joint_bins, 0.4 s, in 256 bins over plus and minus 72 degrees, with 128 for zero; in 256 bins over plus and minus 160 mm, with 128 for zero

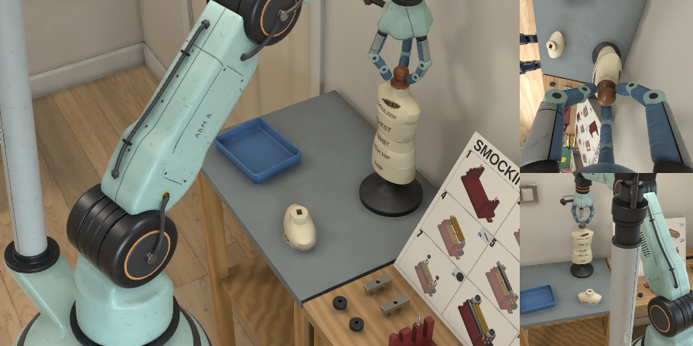R joints -5 32 63 -1 77 33, 589 52 308, 0 0 -100, 89 -46 0, 33, tips 0 -25 147, 21 12 147, -21 12 146. Torso joints 276. Base. Camera -376 -808 1206, 44 60 -67, 78 -62 -4

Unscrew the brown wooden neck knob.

128 128 129 128 127 206 40 128 132 128 124 126 128 131 126 129 128 128 128 128
